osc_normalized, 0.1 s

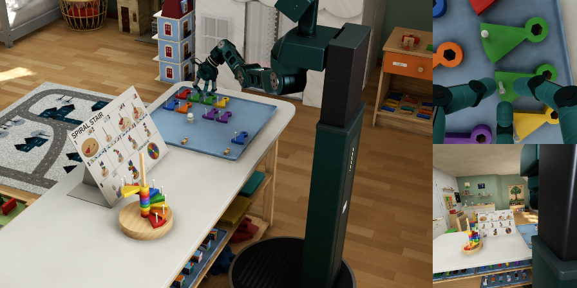R 597 -386 70, 21 -16 -97, -70 -72 -3, 21, tips 0 -19 152, 16 9 152, -16 9 152. Base. Camera -529 1862 1327, 37 -77 -52, -90 -43 1

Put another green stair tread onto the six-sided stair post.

[0.000, 0.000, -0.029, 0.000, 0.000, 0.000, 0.73, 0.000, 0.016, 0.004, -0.013, -0.007, 0.005, 0.014, -0.005, 0.000, 0.000, 0.000, 0.000]
